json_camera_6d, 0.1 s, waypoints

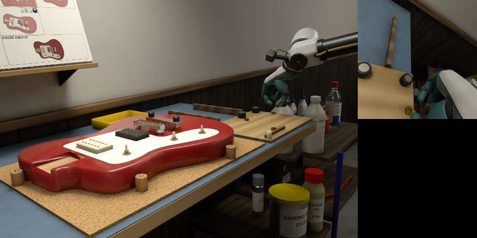R 302 -36 1065, 4 97 24, -40 -20 90, 10, tips 18 29 106, 18 65 108, 6 43 74, -10 40 66, -21 39 59. Base. Camera 258, -4 -97 -24
{"arm": {"position": [0.302, -0.036, 1.065], "rotation": [-0.916, 0.132, -0.378, -0.398, -0.199, 0.895], "gripper": 0.010, "thumb": [0.018, 0.029, 0.106], "index": [0.018, 0.065, 0.108], "middle": [0.006, 0.043, 0.074], "ring": [-0.010, 0.040, 0.066], "little": [-0.021, 0.039, 0.059]}, "base": [0.000, 0.000, 0.000]}

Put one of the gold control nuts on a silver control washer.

{"arm": {"position": [0.301, -0.033, 1.065], "rotation": [-0.894, 0.144, -0.424, -0.446, -0.199, 0.873], "gripper": 0.010, "thumb": [0.017, 0.029, 0.107], "index": [0.018, 0.065, 0.108], "middle": [0.006, 0.043, 0.073], "ring": [-0.010, 0.040, 0.065], "little": [-0.021, 0.039, 0.059]}, "base": [0.000, 0.001, 0.000]}
